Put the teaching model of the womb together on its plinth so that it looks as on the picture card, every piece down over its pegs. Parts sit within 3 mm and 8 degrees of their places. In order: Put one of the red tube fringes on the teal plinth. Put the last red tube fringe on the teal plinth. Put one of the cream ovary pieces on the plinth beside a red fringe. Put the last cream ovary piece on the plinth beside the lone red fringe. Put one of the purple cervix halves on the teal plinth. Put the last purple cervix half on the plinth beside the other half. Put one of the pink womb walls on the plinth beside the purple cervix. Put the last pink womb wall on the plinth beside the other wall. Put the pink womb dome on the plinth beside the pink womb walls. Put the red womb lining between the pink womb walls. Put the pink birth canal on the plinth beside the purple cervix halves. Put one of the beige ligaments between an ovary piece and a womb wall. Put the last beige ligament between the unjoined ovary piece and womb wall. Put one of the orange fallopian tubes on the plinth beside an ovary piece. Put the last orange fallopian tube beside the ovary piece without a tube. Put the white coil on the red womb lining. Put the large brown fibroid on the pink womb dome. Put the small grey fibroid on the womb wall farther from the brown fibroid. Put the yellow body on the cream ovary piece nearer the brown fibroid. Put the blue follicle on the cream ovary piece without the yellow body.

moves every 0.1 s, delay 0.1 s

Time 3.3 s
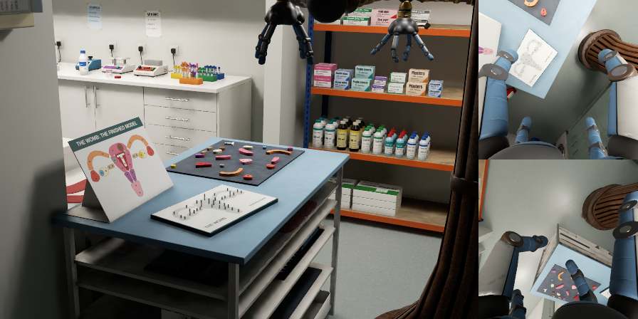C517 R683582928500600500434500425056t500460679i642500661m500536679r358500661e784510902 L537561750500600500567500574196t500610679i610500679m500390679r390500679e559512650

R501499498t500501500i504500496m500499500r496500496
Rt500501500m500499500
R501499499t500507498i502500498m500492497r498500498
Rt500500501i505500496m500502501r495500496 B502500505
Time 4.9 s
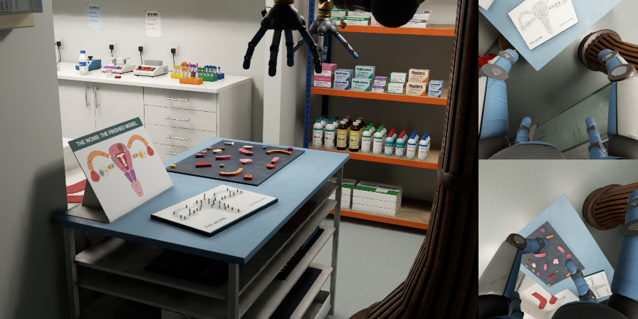C517 R579582909500600500477500403051t500464679i646500658m500535678r354500658e681510934 L533560684500600500525500597196t500610679i610500679m500390679r390500679e599512605

B527505577
B525505574
B524505569
B522505563
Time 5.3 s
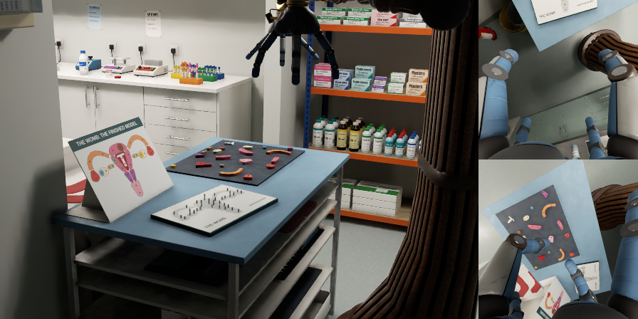C517 R537582883500600500499500400051t500464679i646500658m500535678r354500658e630510930 L543561654500600500502500600196t500610679i610500679m500390679r390500679e625512592

B520504556
B517503548
B514502539
B510501529
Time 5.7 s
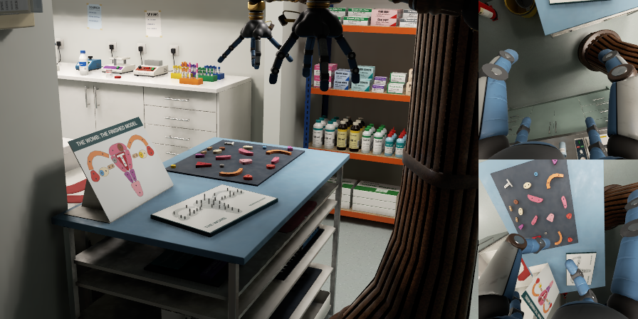C517 R512582860500600500514500401051t500464679i646500658m500535678r354500658e597510922 L552561635500600500487500599196t500610679i610500679m500390679r390500679e643512586

B507501519
B503501509
hold
hold
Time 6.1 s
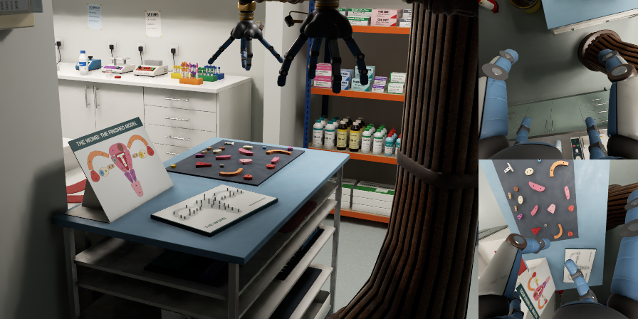C517 R507582855500600500518500402051t500464679i646500658m500535678r354500658e590510919 L555561631500600500484500599196t500610679i610500679m500390679r390500679e647512585

hold
hold
hold
hold
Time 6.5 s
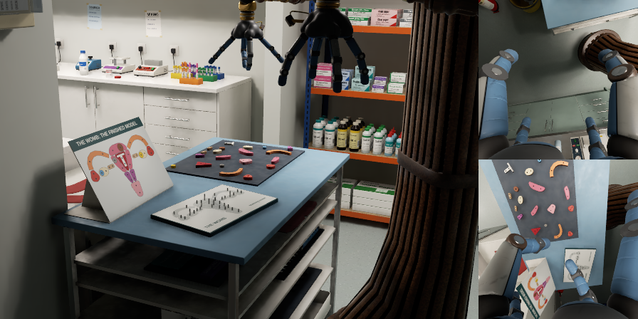C517 R507582855500600500518500402051t500464679i646500658m500535678r354500658e590510919 L555561631500600500484500599196t500610679i610500679m500390679r390500679e647512585

R502502500e498503499 L502502500e498503500
R503506501e498507499 L503506500e498507500
R502510501e498512499 L502511500e498512500
R501514500e497515499 L501514500e497515500
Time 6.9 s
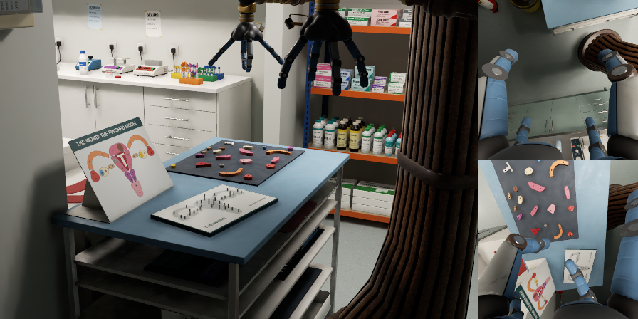C517 R507585855500600500518500402051t500464679i646500658m500535678r354500658e590513919 L555564631500600500484500599196t500610679i610500679m500390679r390500679e647515586

R501518500e497519499 L501518500e497518500
R501522500e497522499 L501521500e498521500
R501524500e498524499 L501524500e499524501
R501523500e498522499 L502523500e499523501
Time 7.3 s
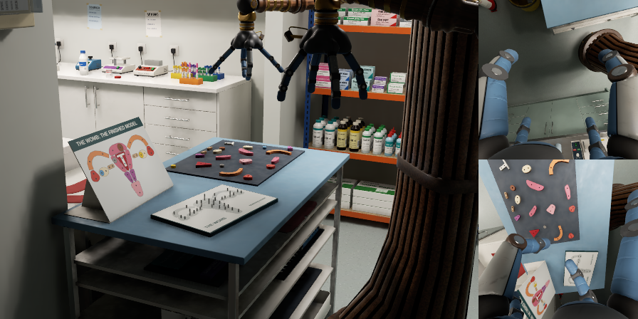C517 R507594855500600500518500402051t500464679i646500658m500535678r354500658e590523919 L555573631500600500484500599196t500610679i610500679m500390679r390500679e647525586

R502521500e498521499 L502521500e498521500
R502520500e498521499 L502520500e498520500
R502518500e497519499 L501518500e497519500
R501518500e497519499 L501518500e497519500
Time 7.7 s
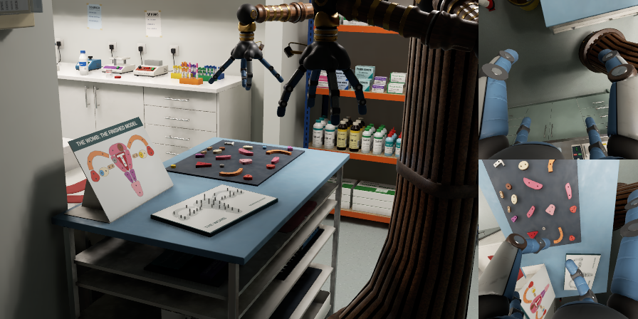C517 R507604855500600500518500402051t500464679i646500658m500535678r354500658e590531919 L555582631500600500484500599196t500610679i610500679m500390679r390500679e647534586

R501520500e497521499 L501520500e498520500
R501519500e497521499 L501519500e498520500
R501519500e498521499 L501519500e498520500
R501519500e498519499 L502519501e498519500
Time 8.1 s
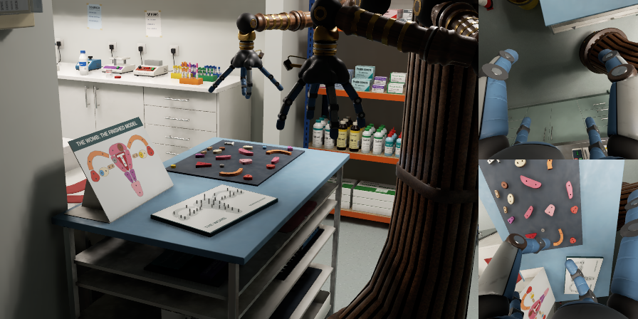C517 R507613855500600500518500402051t500464679i646500658m500535678r354500658e590541919 L555591631500600500484500599196t500610679i610500679m500390679r390500679e647543586

R502517500e498518499 L502517501e498518500
R502516500e498517499 L501517500e498517500
R501516500e497516499 L501516500e498516500
R501515500e497516499 L501515500e498516500
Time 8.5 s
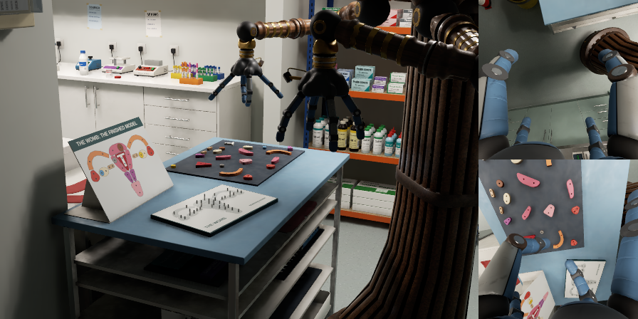C517 R507620855500600500518500402051t500464679i646500658m500535678r354500658e590548919 L555599631500600500484500599196t500610679i610500679m500390679r390500679e647550586

R501514500e497516500 L501514500e498516500
R501516500e498517500 L501516500e498517499
R501519500e498520499 L502519500e498519500
R501519500e498520499 L502519500e498519500
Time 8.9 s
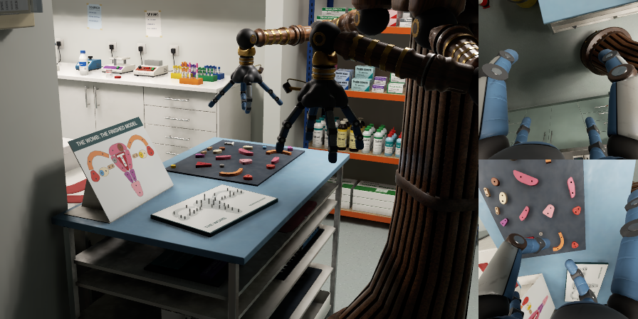C517 R507628855500600500518500402051t500464679i646500658m500535678r354500658e590556919 L555607631500600500484500599196t500610679i610500679m500390679r390500679e647558586

R502517500e498519499 L501518500e498519500
R502516500e498518499 L501517500e498518500
R501516500e498517499 L501516500e498517500
R501517500e497517499 L501516500e498517500
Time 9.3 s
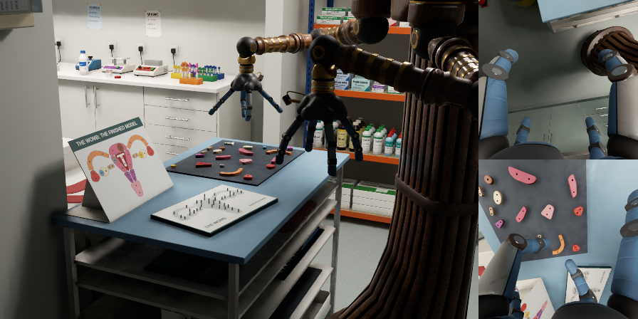C517 R507636855500600500518500402051t500464679i646500658m500535678r354500658e590564919 L555615631500600500484500599196t500610679i610500679m500390679r390500679e647566586

R501516500e497517499 L501516500e498517500
R501516500e498517499 L501517500e498517500
R501515500e498516500 L502516500e498516500
R501517500e498518500 L502516500e498517499
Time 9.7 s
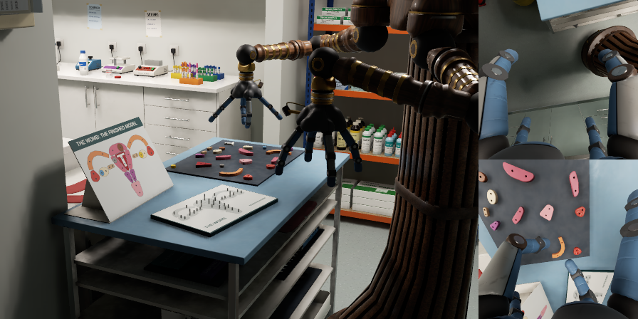C517 R507643855500600500518500402051t500464679i646500658m500535678r354500658e590571919 L555622631500600500484500599196t500610679i610500679m500390679r390500679e647573586

R501519500e498521499 L501519500e498520500
R501518500e498519499 L501518500e498519500
R501518500e498518499 L501518500e498518500
R502517500e498518500 L501517500e498518500
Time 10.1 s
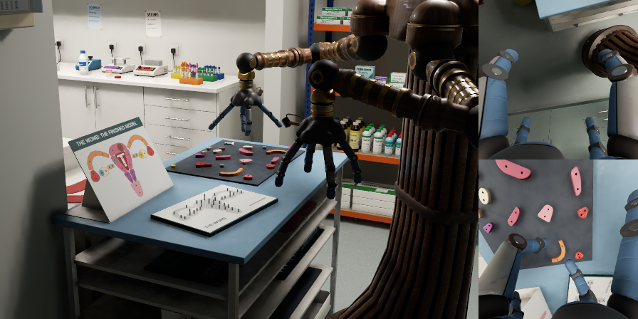C517 R507652855500600500518500402051t500464679i646500658m500535678r354500658e590580919 L555631631500600500484500599196t500610679i610500679m500390679r390500679e647582586

R502513500e498517500 L501514501e497517499
R501509500e497513500 L501509501e497512499
R501505500e497507499 L501505500e498506499
Le498503500
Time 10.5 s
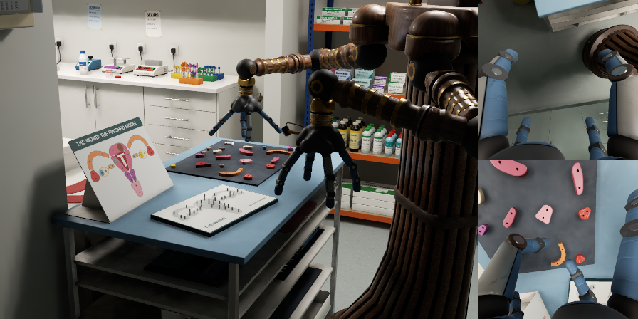C517 R507656855500600500518500402051t500464679i646500658m500535678r354500658e590585919 L555635631500600500484500599196t500610679i610500679m500390679r390500679e647587585

R501500501
hold
hold
R501504493500502500500
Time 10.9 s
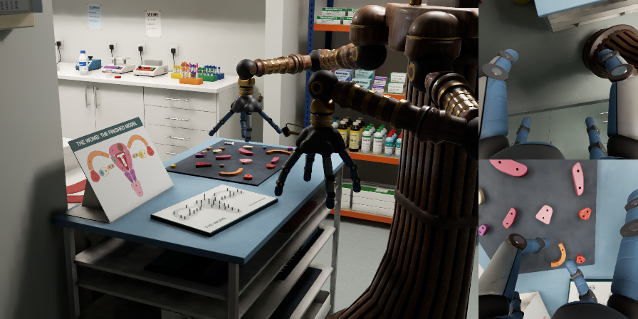C517 R507656855500600500518500402051t500464679i646500658m500535678r354500658e590585919 L555635631500600500484500599196t500610679i610500679m500390679r390500679e647587585

R502508485500504500500
R503515474500507500500
R504521463500510500500
R505524455500512500500
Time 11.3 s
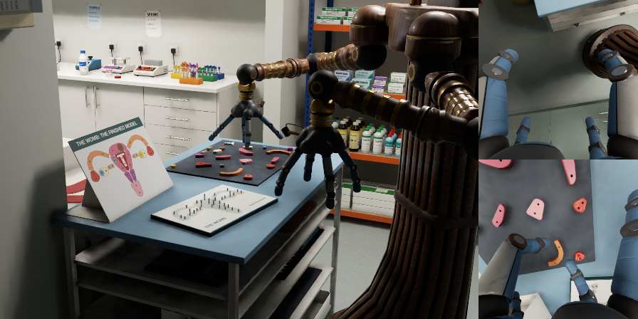C517 R508663844500600500507500400051t500464679i646500658m500535678r354500658e584591915 L555635631500600500484500599196t500610679i610500679m500390679r390500679e647587585

R505526452500513500500e472524480
R505525454500513501500
R505522460500511501500
R504516471500508500500
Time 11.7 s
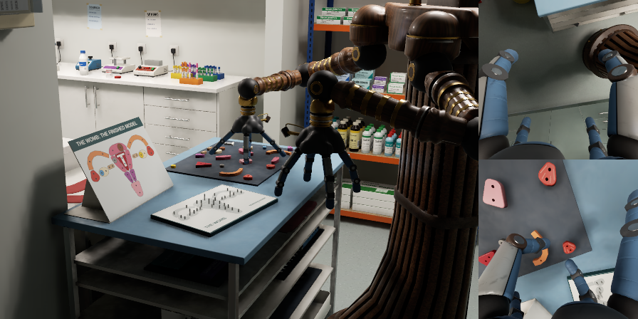C517 R509674824500600500488500401051t500464679i646500658m500535678r354500658e573602907 L555635631500600500484500599196t500610679i610500679m500390679r390500679e647587585

R503510482500505500500
R501505492
hold
hold
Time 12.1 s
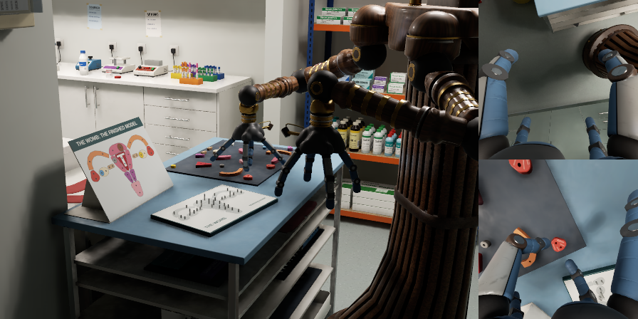C517 R510677819500600501483501401051t500464679i646500658m500535678r354500658e570605904 L555635631500600500484500599196t500610679i610500679m500390679r390500679e647587585

R501499501
hold
hold
R500500500
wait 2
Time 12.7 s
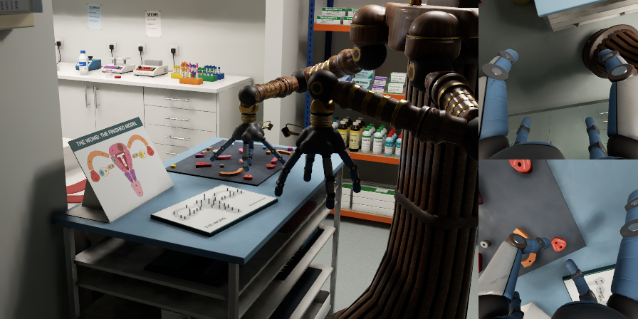C517 R509677819500600500483500401051t500464679i646500658m500535678r354500658e570605904 L555635631500600500484500599196t500610679i610500679m500390679r390500679e647587586

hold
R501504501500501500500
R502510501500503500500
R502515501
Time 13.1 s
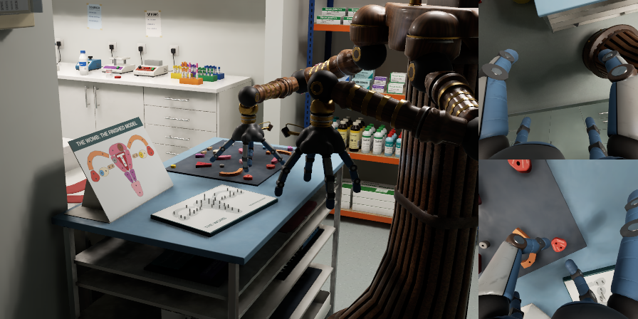C517 R510679819500600500481500402051t500464679i646500658m500535678r354500658e571607903 L555635631500600500484500599196t500610679i610500679m500390679r390500679e647587586

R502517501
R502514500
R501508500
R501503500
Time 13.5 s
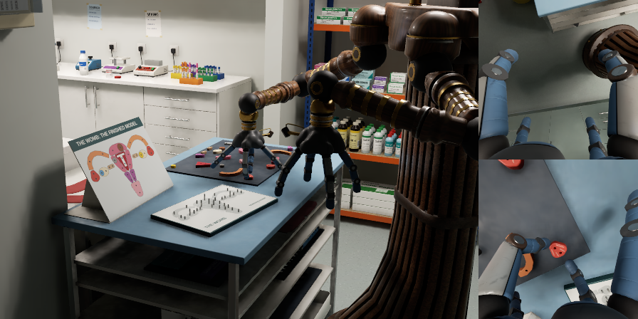C517 R510685819500600500481500402051t500464679i646500658m500535678r354500658e572610903 L555635631500600500484500599196t500610679i610500679m500390679r390500679e647587585

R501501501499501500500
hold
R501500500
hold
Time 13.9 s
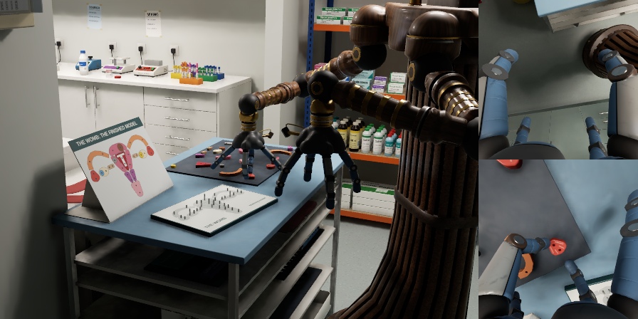C517 R510685819500600500480500402051t500465679i646500658m500535678r354500658e572610903 L555635631500600500484500599196t500610679i610500679m500390679r390500679e647587585

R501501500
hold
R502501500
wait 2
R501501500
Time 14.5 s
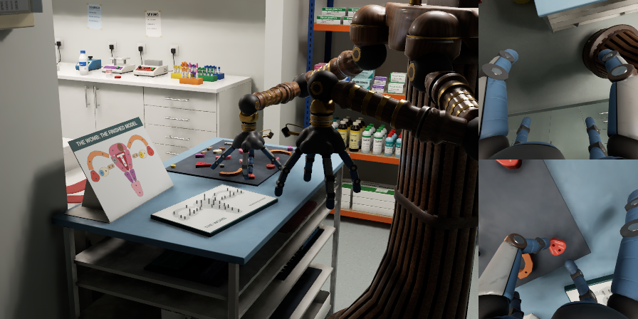C517 R510686819500600500480500402050t500465679i646500658m500535678r354500658e572610903 L555635631500600500484500599196t500610679i610500679m500390679r390500679e647587586

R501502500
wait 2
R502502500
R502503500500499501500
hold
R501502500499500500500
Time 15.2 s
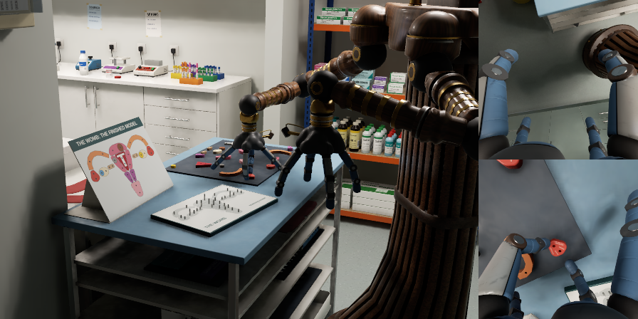C517 R510686819500600501481501402051t500464679i646500658m500535678r354500658e572610903 L555635631500600500484500599196t500610679i610500679m500390679r390500679e647587586

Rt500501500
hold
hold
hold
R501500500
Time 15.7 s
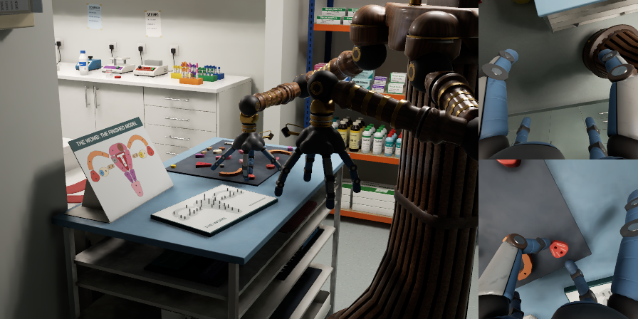C517 R510687819500600500481500402050t500465679i646500658m500535678r354500658e573611903 L555635631500600500484500599196t500610679i610500679m500390679r390500679e647587585

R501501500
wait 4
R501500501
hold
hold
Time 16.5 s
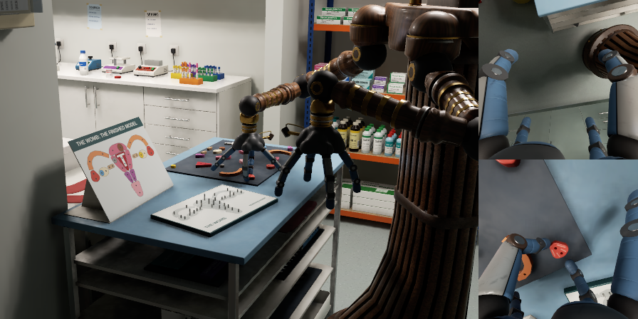C517 R510687819500600500481500402050t500465679i646500658m500535678r354500658e573611903 L555635631500600500484500599196t500610679i610500679m500390679r390500679e647587586

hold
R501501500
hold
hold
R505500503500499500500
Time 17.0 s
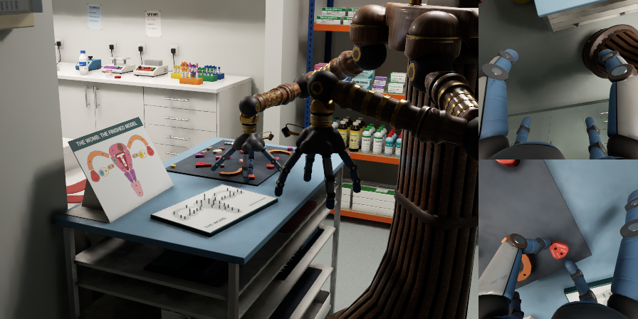C517 R510687819500600500481500402050t500465679i646500658m500535678r354500658e573611903 L555635631500600500484500599196t500610679i610500679m500390679r390500679e647587586

R508500504500498500500t500503500m500498500
R506500504t500505500m500496500
Rt500505500
Rt500505500m500496500
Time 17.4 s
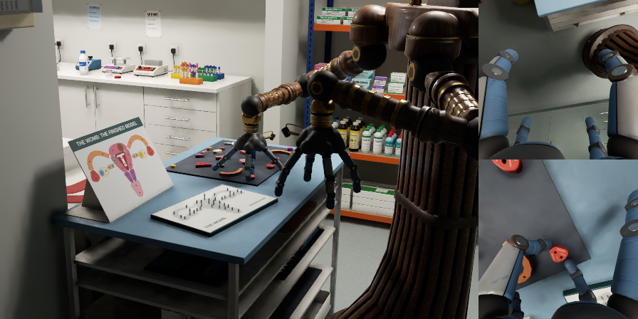C517 R512687821500600500482500402042t500470679i646500658m500532679r354500658e575610904 L555635631500600500484500599196t500610679i610500679m500390679r390500679e647587586

Rm500496500
Rm500496500
Rt500504498i498500502m500496498r502500502
Ri494500505r506500505
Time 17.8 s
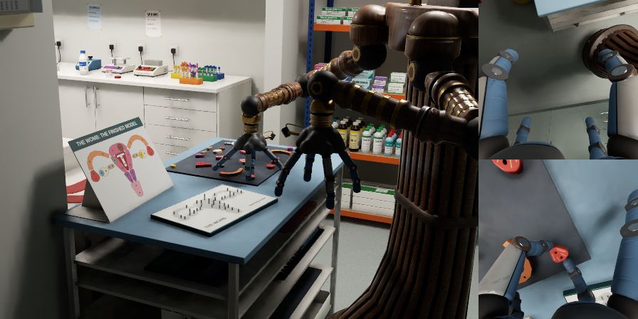C517 R512687821500600500482500402036t500473679i646500658m500528678r354500658e575610904 L555635631500600500484500599196t500610679i610500679m500390679r390500679e647587586

R501500500t500504499i493500506m500497499r506500505
Rr505500504
Rt500502499i494500504m500496499r506500505
Ri496500503r506500504
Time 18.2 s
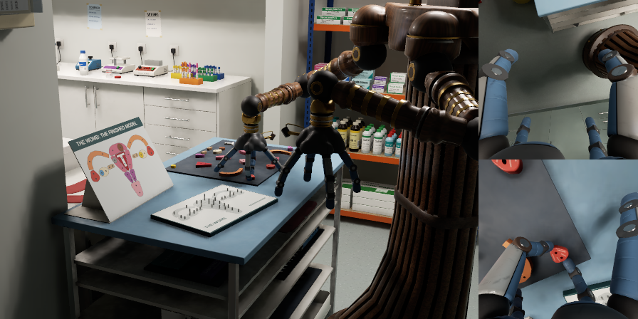C517 R512687820500600500482500402035t500474679i638500664m500528679r361500664e575610904 L555635631500600500484500599196t500610679i610500679m500390679r390500679e647587586

Rt500503499i496500503r504500503
R501499500i496500503m500495498r502500502
R501493501t500504499i495500503m500494498r504500503
R500486500t500504498i496500503r503500502
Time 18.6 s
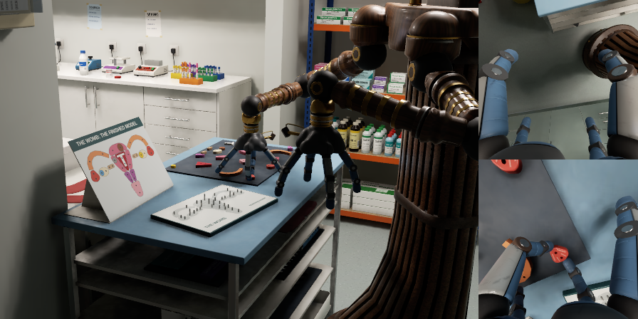C517 R512686820500600500482500402034t500474679i632500668m500528678r366500667e575610904 L555635631500600500484500599196t500610679i610500679m500390679r390500679e647587586

R498479495500498500500i495500503r501500500e488488499
R495476488500496500500i495500503m500494497r501500501
R487480473500492500500i497500502r504500502
R479485458500488500500i498500501r504500502
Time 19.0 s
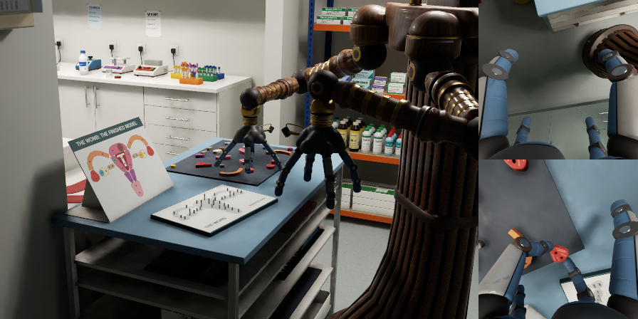C517 R509677814500600500489500401034t500474679i627500671m500527678r369500669e566606901 L556635631500600500484500599196t500610679i610500679m500390679r390500679e647587586

R475491450500486500500i498500501r501500500
R475496448500485500500r503500501
R475498447500484500500e454494457
R475499447499485501500e457492455
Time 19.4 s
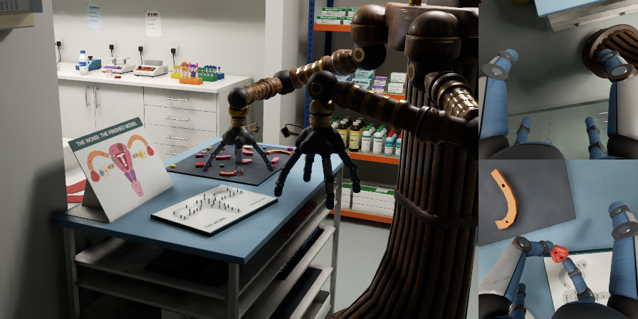C517 R497675791501600501512501401034t500474679i625500672m500527678r374500671e545603884 L555636631500600500484500599196t500610679i610500679m500390679r390500679e647587585

R474499447499485501500
R474499448499484501500
R474499448499484501500
R474500448499485501500
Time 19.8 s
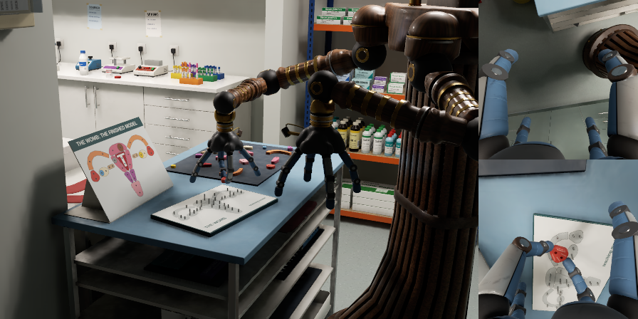C517 R485675767501600501536500407034t500474679i625500672m500527678r375500672e529600862 L555635631500600500484500599196t500610679i610500679m500390679r390500679e647587585

R474500448499485502500e474491445
R474500448499485502500e478489446
R473499449499485502500
R473499449499485501500
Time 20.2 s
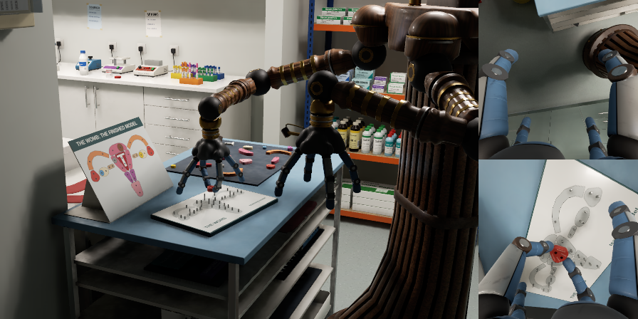C517 R473675744501600501556500417034t500474679i625500672m500527678r375500672e518596837 L555636631500600500484500599196t500610679i610500679m500390679r390500679e647587585

R474499449499485501500
R474500449499485502500
R475502450499485502500e497490435
R476503454499486502500
